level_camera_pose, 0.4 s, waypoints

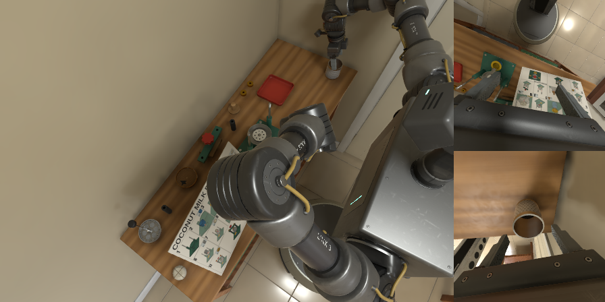R 392 1046 909, 24 97 -11, 42 0 91, 84. L 103 786 310, 0 100 0, -42 0 -91, 110. Base. Camera 1993, -10 91 41, 99 11 0
R598762477524597489542500591084 L526697327500600500458500409110 B500500500

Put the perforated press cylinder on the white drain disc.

R598771477524597489542500591084 L526697328
